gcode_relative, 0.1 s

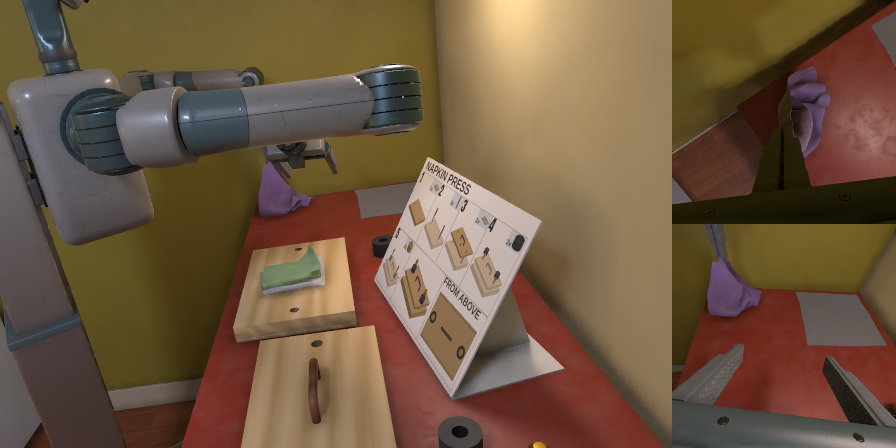R 546 17 216, 52 59 -62, 75 -66 0, 109. L 622 427 166, 7 4 -100, 57 -82 1, 2. Base. Camera -67 -1121 565, 47 81 -36, 83 -54 -14

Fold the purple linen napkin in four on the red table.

T2 G91 G1 X1.8 Y-4.8 Z13.4 A-0.5 B0.0 C0.4 S0.0
